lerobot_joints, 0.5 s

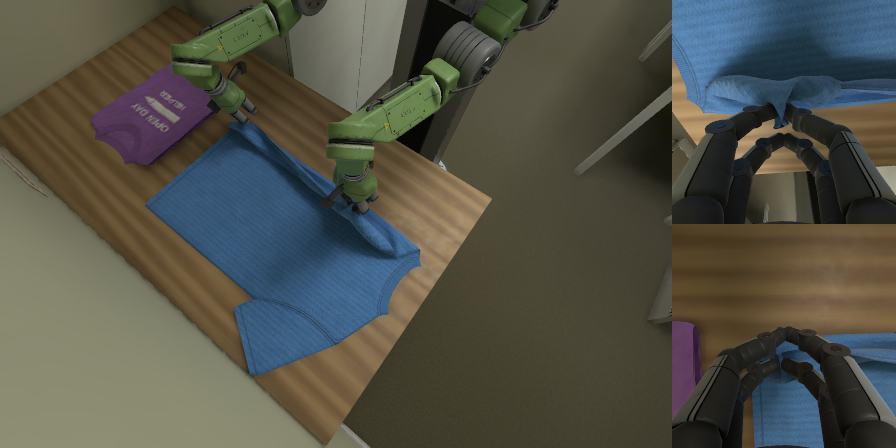R joints 8 9 44 36 122 140 24, 478 -273 821, -35 -2 -94, -6 100 0, 0, tips 18 -3 147, 18 6 148, -18 4 145, -18 -12 145. L joints -6 -5 65 38 50 -135 141, 496 156 868, -16 2 -99, -8 -100 0, 0, tips 18 4 147, 18 -12 146, -18 -4 148, -18 5 147. Torso joints 751. Base. Camera 823 369 1576, -32 -27 -91, -67 75 1
{"right_j1.pos": 8.2, "right_j2.pos": 9.0, "right_j3.pos": 44.3, "right_j4.pos": 35.8, "right_j5.pos": 122.1, "right_j6.pos": 139.6, "right_j7.pos": 24.1, "right_grip.pos": 0, "right_thumb_x.pos": 18.4, "right_thumb_y.pos": -3.1, "right_thumb_z.pos": 146.8, "right_index_x.pos": 18.4, "right_index_y.pos": 5.7, "right_index_z.pos": 148.3, "right_middle_x.pos": -18.4, "right_middle_y.pos": 3.5, "right_middle_z.pos": 145.4, "right_ring_x.pos": -18.4, "right_ring_y.pos": -12.4, "right_ring_z.pos": 145.4, "left_j1.pos": -5.7, "left_j2.pos": -5.4, "left_j3.pos": 64.8, "left_j4.pos": 37.8, "left_j5.pos": 50.1, "left_j6.pos": -134.8, "left_j7.pos": 141.2, "left_grip.pos": 0, "left_thumb_x.pos": 18.5, "left_thumb_y.pos": 3.6, "left_thumb_z.pos": 146.6, "left_index_x.pos": 18.4, "left_index_y.pos": -11.6, "left_index_z.pos": 145.9, "left_middle_x.pos": -18.4, "left_middle_y.pos": -4.2, "left_middle_z.pos": 147.6, "left_ring_x.pos": -18.4, "left_ring_y.pos": 4.9, "left_ring_z.pos": 147.2, "t1.pos": 750.7, "forward.pos": 0.0, "left.pos": 0.0, "turn_left.pos": 0.0}

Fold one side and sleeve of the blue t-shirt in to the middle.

{"right_j1.pos": 7.8, "right_j2.pos": 17.0, "right_j3.pos": 34.8, "right_j4.pos": 34.2, "right_j5.pos": 126.6, "right_j6.pos": 133.5, "right_j7.pos": 29.2, "right_grip.pos": 0, "right_thumb_x.pos": 18.4, "right_thumb_y.pos": 27.8, "right_thumb_z.pos": 125.0, "right_index_x.pos": 18.4, "right_index_y.pos": -40.0, "right_index_z.pos": 111.5, "right_middle_x.pos": -18.4, "right_middle_y.pos": -35.1, "right_middle_z.pos": 115.7, "right_ring_x.pos": -18.4, "right_ring_y.pos": 27.9, "right_ring_z.pos": 118.6, "left_j1.pos": -5.1, "left_j2.pos": 9.8, "left_j3.pos": 49.2, "left_j4.pos": 32.4, "left_j5.pos": 43.6, "left_j6.pos": -125.9, "left_j7.pos": 130.3, "left_grip.pos": 0, "left_thumb_x.pos": 18.4, "left_thumb_y.pos": -26.3, "left_thumb_z.pos": 125.6, "left_index_x.pos": 18.4, "left_index_y.pos": 29.4, "left_index_z.pos": 117.9, "left_middle_x.pos": -18.4, "left_middle_y.pos": 38.8, "left_middle_z.pos": 112.6, "left_ring_x.pos": -18.4, "left_ring_y.pos": -37.8, "left_ring_z.pos": 113.3, "t1.pos": 750.7, "forward.pos": 0.0, "left.pos": 0.0, "turn_left.pos": 0.0}
